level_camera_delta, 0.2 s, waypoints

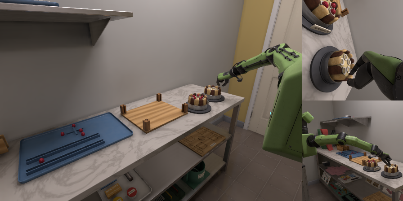R 550 382 1183, 19 82 54, -91 -6 41, 6, tips 15 32 124, 16 62 126, 6 43 73, -10 41 66. Base. Camera 1323, -1 39 92, 100 3 0

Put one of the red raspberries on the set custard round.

R500495500499500500501t500500500i500501500m500500500r500500500 B500500500
